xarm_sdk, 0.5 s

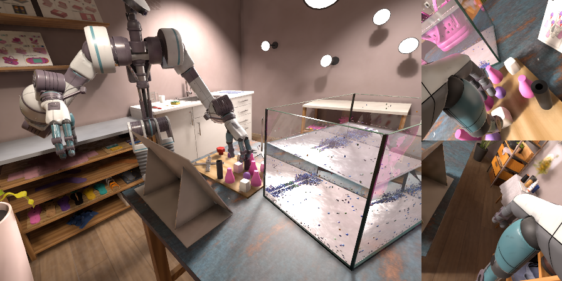R 447 -362 251, 0 0 -100, 100 0 0, 119, tips 21 -14 152, 30 130 154, 6 130 155. L 597 262 92, 0 0 -100, -99 -16 0, 44, tips 21 -26 153, 30 -90 154, 6 -90 154. Camera 1262 -199 470, -84 42 -34, 47 88 -7
right.set_servo_cartesian([446.9, -362.4, 251.1, 180.0, -0.1, 90.0])
right.set_gripper_position(850)
right.move_thumb(21.3, -13.6, 151.9)
right.move_index(29.9, 129.6, 153.6)
right.move_middle(5.7, 130.3, 154.5)
left.set_servo_cartesian([597.1, 262.3, 92.4, -179.8, -0.3, -80.9])
left.set_gripper_position(314)
left.move_thumb(21.0, -25.8, 153.2)
left.move_index(29.7, -89.8, 154.2)
left.move_middle(6.0, -90.4, 154.4)

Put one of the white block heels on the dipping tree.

right.set_servo_cartesian([447.3, -361.8, 251.5, 180.0, 0.0, 90.0])
right.move_thumb(21.2, -13.5, 151.9)
right.move_index(30.0, 129.5, 153.6)
left.set_servo_cartesian([592.7, 265.5, 61.4, -179.8, -0.3, -80.4])
left.set_gripper_position(299)
left.move_thumb(21.0, -28.8, 153.2)
left.move_index(29.6, -90.1, 154.2)
left.move_middle(6.0, -88.4, 154.4)
